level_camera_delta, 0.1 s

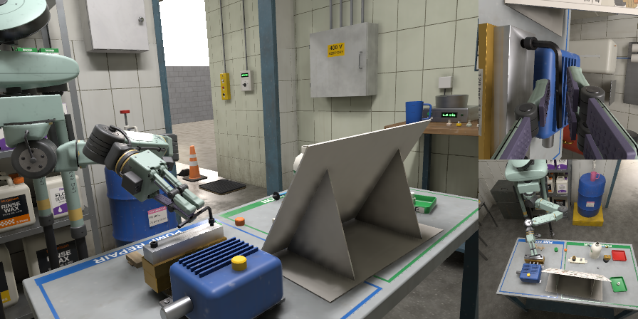R -111 219 626, 76 50 -42, 37 -86 -35, 16. Base. Camera 361, -1 20 98, 100 6 0

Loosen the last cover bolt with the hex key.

R507504497499500501500 B500500500
